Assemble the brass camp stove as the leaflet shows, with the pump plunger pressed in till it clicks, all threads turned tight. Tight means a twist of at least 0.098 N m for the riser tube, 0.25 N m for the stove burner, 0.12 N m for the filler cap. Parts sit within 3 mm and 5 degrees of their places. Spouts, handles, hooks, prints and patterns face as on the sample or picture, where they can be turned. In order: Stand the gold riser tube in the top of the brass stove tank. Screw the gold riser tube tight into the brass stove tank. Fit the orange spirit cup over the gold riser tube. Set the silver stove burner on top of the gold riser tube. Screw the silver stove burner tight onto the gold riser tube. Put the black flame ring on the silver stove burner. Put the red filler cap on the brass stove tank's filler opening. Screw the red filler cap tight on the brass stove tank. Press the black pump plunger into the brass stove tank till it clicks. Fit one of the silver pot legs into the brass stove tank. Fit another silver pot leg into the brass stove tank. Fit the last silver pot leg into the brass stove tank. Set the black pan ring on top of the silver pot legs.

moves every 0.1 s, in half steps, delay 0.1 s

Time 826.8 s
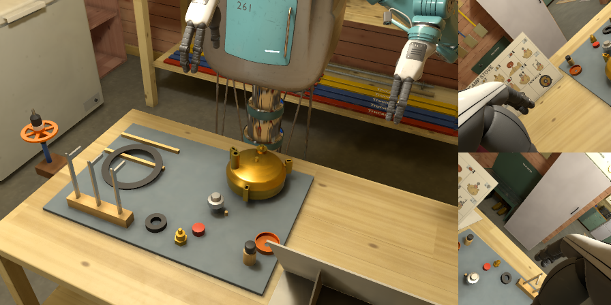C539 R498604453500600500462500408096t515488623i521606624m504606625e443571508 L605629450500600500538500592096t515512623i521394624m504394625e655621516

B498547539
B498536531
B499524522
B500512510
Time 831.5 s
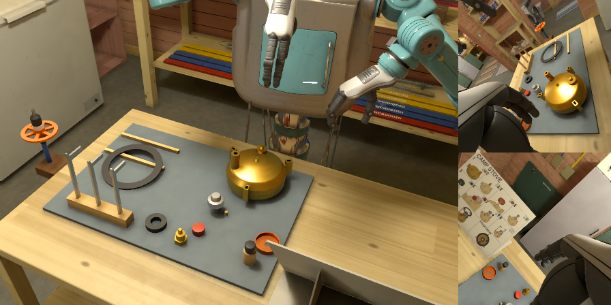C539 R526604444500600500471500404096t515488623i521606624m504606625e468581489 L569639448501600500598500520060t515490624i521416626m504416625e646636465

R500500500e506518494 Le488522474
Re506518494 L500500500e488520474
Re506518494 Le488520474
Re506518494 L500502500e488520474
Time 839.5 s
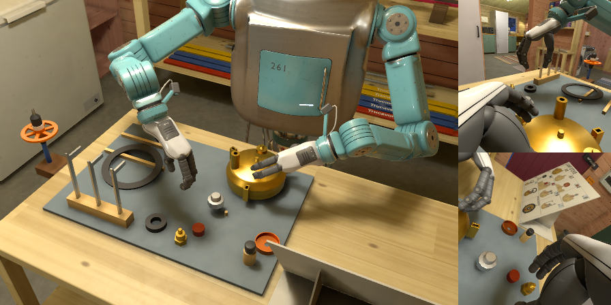C539 R474665422500600501560501420047t515516624i521578625m504578625e442636504 L525673447447567553575508565066t515494624i521413626m504413625e625673474

R500550423498508501500 L500512500
R499542436498506501500
R499528455 Lt496500500
R499518472498502501500
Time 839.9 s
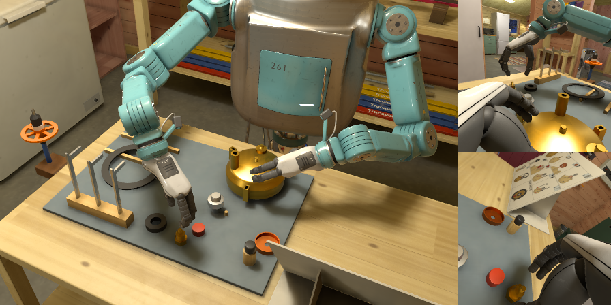C539 R474675407500600501556500417047t515516624i521578625m504578625e452637495 L525674447446566553575509565066t518494624i521413626m505413625e625674474

R498508487 Lt495499500m498500501
Lt494499500
hold
R499500498 Lt493500500
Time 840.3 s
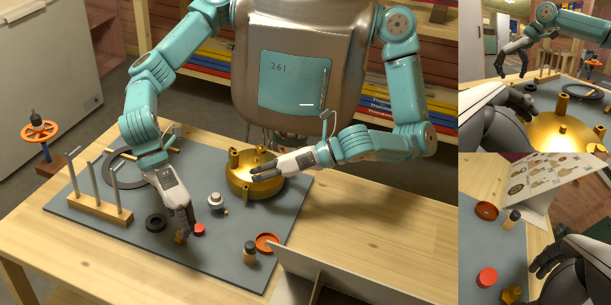C539 R474676405500600500556500417047t515516624i521578625m504578625e453636494 L525674447446566552575509565066t518494625i521413626m505413626e625674474

Lt493500499m498500500
Lt492500499m497500500
hold
Lt492499499
R501500497
R499500496 Lt492499500
Lt492499500
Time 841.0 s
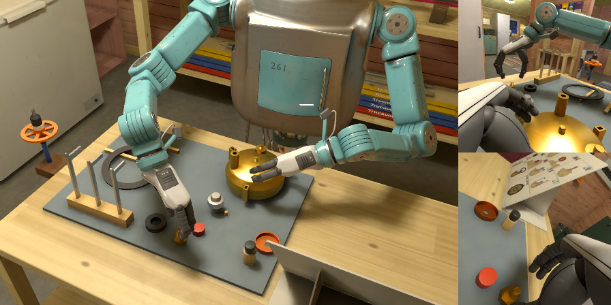C539 R474676405500600500556500417047t515516624i521578625m504578625e454636494 L525674447446566552575509565066t516494624i521413626m504412625e625674474

R499500498 Lt491499500
hold
Lm499501500
R501508502t500505500i500495500m500496500
R505522504
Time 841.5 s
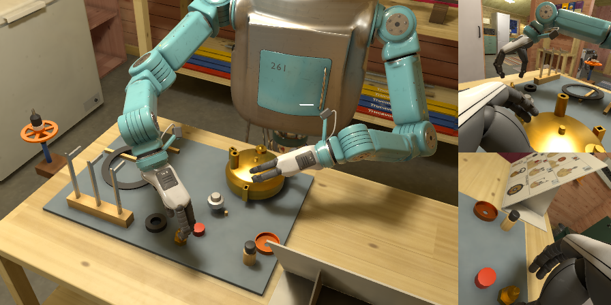C539 R474677405500600500556500417044t515518624i521576625m504576625e454636494 L525674447446566553575509565066t516494625i521413626m504412625e625674474

R506536506500502500500m500496500 Lt491500499
R504542502t500504500i500496500m500496500
R503538501i500496500m500496500 Lt490500499
R502530499500502500500t500503500i500496500m500496500
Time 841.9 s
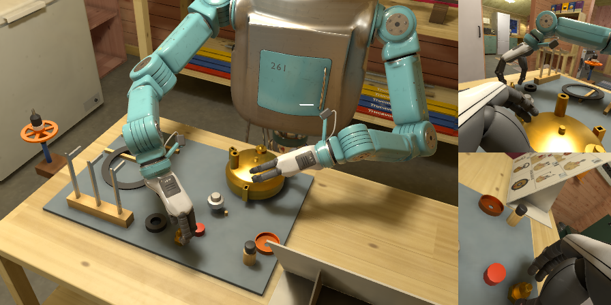C539 R475684406500600500555500416035t516522624i521571625m504572625e454640495 L525674447446566553575509565066t516494624i521413626m504412625e625674474

R500518500t500503500i500496500m500496500 Lm500501500
R499508498500500500500t500503500i500496500m500496500
Rt499503500i500496500m500496500
R502500499500502500500t499503500i500496500m500496500
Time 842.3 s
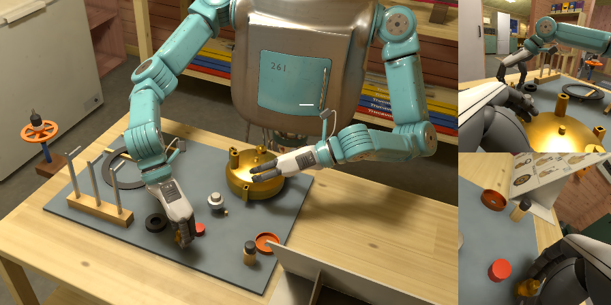C539 R475686406500600500555500416027t516525624i521566625m504567625e454641495 L525674447446566553575509566066t516494624i521413626m504412625e625674474

Rt500503500i500496500m500496500
R500502500500498500500t500504500i500496500m500496500 Lt489499499
R499502498t500504500i500496500m500496500
Rt500504500i500496500m500496500 L501512502
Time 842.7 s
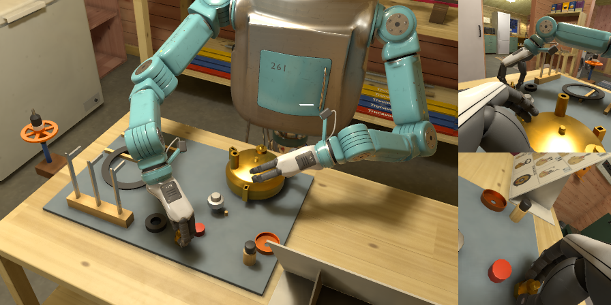C539 R475686406500600500555500416019t515529624i521562625m504563625e454642496 L525674447446566553575508566066t516494624i521413626m504412625e625674474

R499500498500498500500t500504500i500495500m500496500
Rt500499500i500501500m500496500
Rt500504499i500498499m500500499 Lm500502500
Rt501511497i500494498m500499499
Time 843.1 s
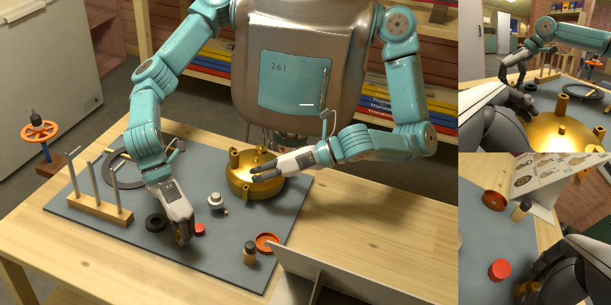C539 R475686406500600500555500417017t515529624i521560625m504560625e454641495 L525674447446566553575508566066t516494624i521413626m504412625e625674474

Rt501516495i499491497m500497498
Rt501511497i499493498m500497499 Lt488499499
R500502500t501511497i499492497m500496498
Rm500496499
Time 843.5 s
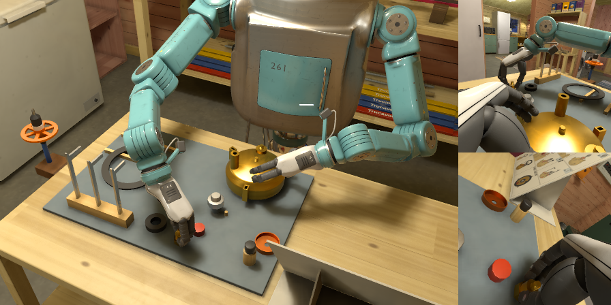C539 R475686406500600500555500417014t515531624i521559625m504561625e454641495 L525674447447566553575508566066t516494624i521413626m504412625e625673474

hold
Ri500493498
hold
R500500500
R500492500
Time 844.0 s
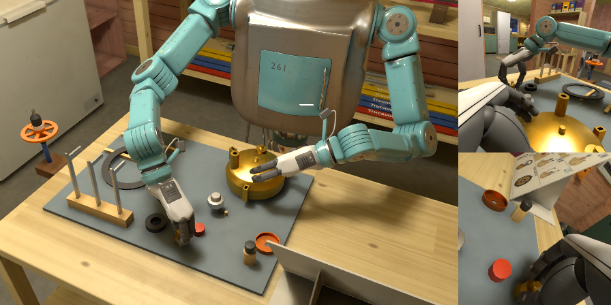C539 R475686406500600500555500417014t515531624i521559625m504560625e454642496 L525674447447566553575508566066t516494624i521413626m504412625e625673474

R504480502500494500500 Lt488500498m499503500
R513462508500478500500
R523450516500462500500
R532444527500448500500i499492497m501496498 Lt488499499
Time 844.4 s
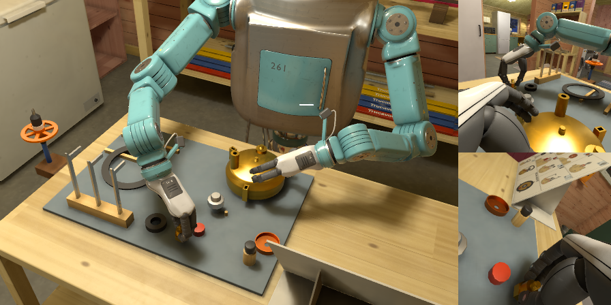C539 R476681408500600500564500423014t515531624i521559625m504560625e454639495 L525674447446566553575508566067t515494624i521413626m504412625e625674474

R537444535502438499500t501513496i499491497m501495498
R542450542502434499500t501515496i499490497
R543456544500432500500t501516495i500490496e512470482
R543464548500432500500
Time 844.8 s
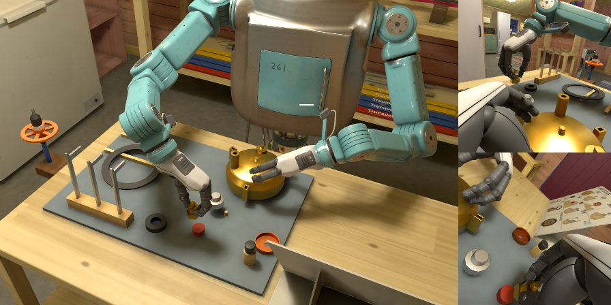C539 R484670415500600500591500458013t515531624i521559625m505560625e456633491 L525674447446566553575508566067t515494624i521413626m504412625e625673474

R544468550502432499500m500494497
R547472553503432501500
R545474554501434502500 Lt488498499
R548476555500434500500 Lm500503500
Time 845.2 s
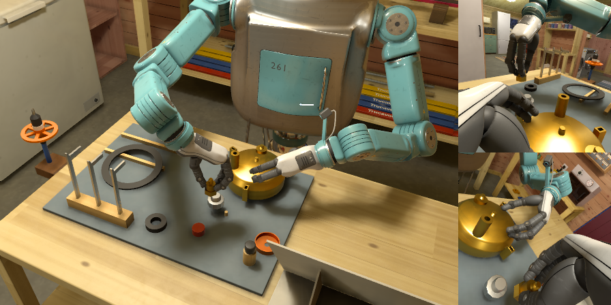C539 R495662428500600499599500512013t515532624i522558625m504560625e460630488 L525674447446566553575508566067t515494624i521413626m504413625e625673474

R548476555502432499500e521482484
R549478554503432501500e516468485
R548480555501434502500e513462487
R550484555500434500500t503515495e515460486
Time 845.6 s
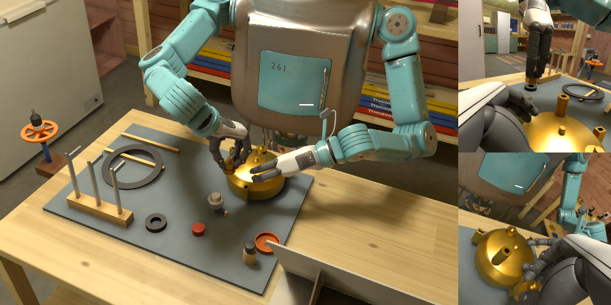C539 R504658438500600499585500552013t515532624i522558625m504560625e463625486 L525674447447566553575508566066t515494624i521413626m504413625e625673474

R549488554502434499500e517458486
R547500550503436501500e521462489
R542510546501440502500e522464490
R535526539500450500500e519472492 Lm500502500
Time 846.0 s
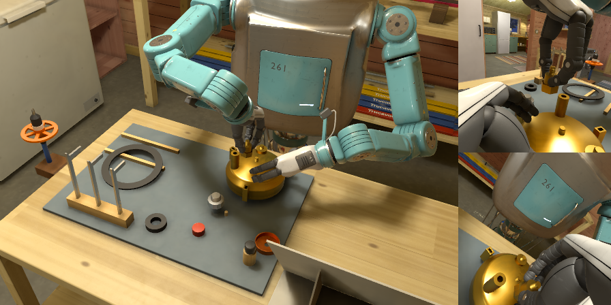C539 R514657449500600499552501585013t515532624i522559625m504560625e467617483 L525674447447566553575508566066t515494624i521413626m504413625e625673474

R524538530502460499500e517484494
R514538517502476499500e511498495 Lt489498499
R507528507502488499500t502513496i499492497m500495498e504506499
R501516502t502510497i499494498m500496498
